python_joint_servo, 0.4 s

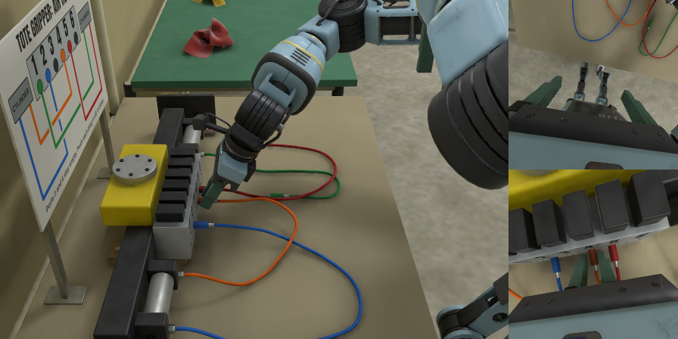R joints 111 21 -101 83 -122 64 -108, 651 -96 58, 50 0 -87, 0 -100 0, 20. L joints 142 23 -70 116 125 -104 101, 310 66 377, 0 0 -100, 0 -100 0, 110. Torso joints 413. Camera 537 752 713, 2 -82 -57, -100 -2 -2
right.servo_j([1.936, 0.374, -1.764, 1.443, -2.133, 1.125, -1.885])
right.gripper.move(0.020)
left.servo_j([2.471, 0.407, -1.222, 2.021, 2.188, -1.823, 1.769])
left.gripper.move(0.110)
torso.move(0.413)

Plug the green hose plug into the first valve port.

right.servo_j([1.948, 0.382, -1.761, 1.466, -2.128, 1.140, -1.879])
right.gripper.move(0.028)
